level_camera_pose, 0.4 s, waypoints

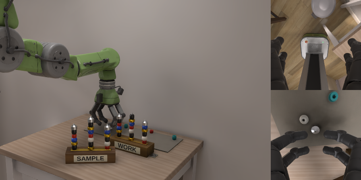R -97 405 1096, 1 100 -1, 82 -1 -57, 28, tips 18 -22 131, 18 22 131, -18 22 130, -18 -22 131. L -562 266 1033, 0 100 0, 98 0 18, 126, tips 18 74 147, 18 -74 147, -18 -74 147, -18 74 147. Base. Camera 1253, 1 23 97, 100 -3 0
R476601524501600499582499443028t500500500i500500500m500500500r500500500 L360567508500600500598500518126t500500500i500500500m500500500r500500500 B500500500

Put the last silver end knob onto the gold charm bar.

R475605523501600500582499442028r500501500
